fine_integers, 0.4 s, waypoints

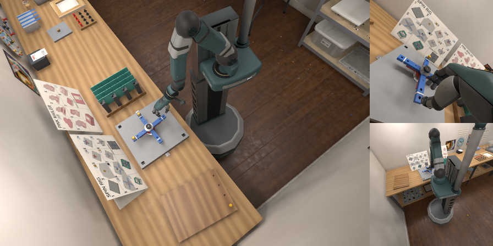R 77 -412 934, 1 -8 -100, 0 -100 8, 30, tips 15 25 124, 24 69 126, 6 69 125. Base. Camera 728 -453 2100, -41 10 -90, 40 91 -8
7739,-41153,93418,30592,-25,96,2951,1508,2451,12421,2431,6920,12566,597,6884,12520,0,0,0

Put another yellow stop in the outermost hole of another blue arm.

21354,-38327,92400,30373,5173,315,2978,1498,2464,12421,2409,6900,12552,594,6901,12524,0,0,1
